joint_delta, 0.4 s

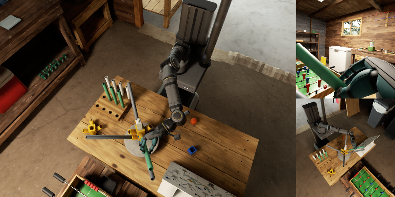R joints 0 61 55 48 64 -66 -48, 748 132 1037, 76 10 -65, 38 -87 32, 15, tips 11 24 107, 19 52 105, 3 52 107. Torso joints 476. Base. Camera 927 273 1918, -42 -27 -87, -49 87 -3

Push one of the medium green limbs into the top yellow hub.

R549469499600494497556485t501526492i499490496m501489496 B500500500
